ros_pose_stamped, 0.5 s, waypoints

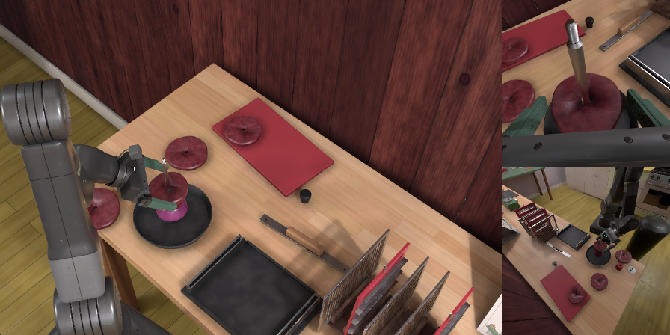R 420 99 139, 57 -52 -64, -67 -74 0, 107. Base. Camera -244 -587 1420, 51 34 -79, 56 -83 0
pose: {position: {x: 0.4204, y: 0.0987, z: 0.1395}, orientation: {x: 0.845, y: -0.328, z: 0.393, w: 0.152}}
gripper: {position: 0.1073}
base: {forward: 0.0000, left: 0.0000, turn_left: 0.000}

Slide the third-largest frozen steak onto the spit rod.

pose: {position: {x: 0.4022, y: 0.1606, z: 0.1714}, orientation: {x: 0.841, y: -0.339, z: 0.392, w: 0.157}}
gripper: {position: 0.1100}
base: {forward: 0.0000, left: -0.0001, turn_left: 0.000}
